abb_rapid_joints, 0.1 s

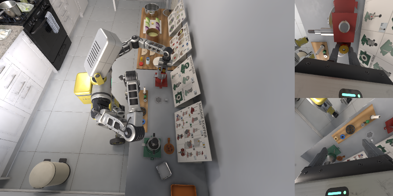R joints 121 40 -76 124 -50 103 -58, 261 -120 380, 0 0 -100, 50 87 0, 110. L joints 98 33 -91 72 96 -95 -71, 544 200 235, 0 -1 -100, 94 -34 0, 29. Torso joints 469. Base. Camera 278 -566 1161, 8 47 -88, 99 -11 3
T_ROB_R: MoveAbsJ [121.2,40.0,-75.6,123.8,-50.0,102.7,-58.4], vmax, fine, tool0;
T_ROB_R: g_MoveTo 110.0;
T_ROB_L: MoveAbsJ [97.5,33.1,-90.8,71.9,95.6,-94.7,-71.0], vmax, fine, tool0;
T_ROB_L: g_MoveTo 28.7;
Set_torso [469.4];
Set_base [0.0,0.0,0.0];

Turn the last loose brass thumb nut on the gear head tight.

T_ROB_R: MoveAbsJ [121.3,40.0,-75.6,123.9,-49.9,102.6,-58.3], vmax, fine, tool0;
T_ROB_L: MoveAbsJ [96.5,33.3,-89.0,72.5,94.2,-95.7,-99.5], vmax, fine, tool0;
T_ROB_L: g_MoveTo 0.0;
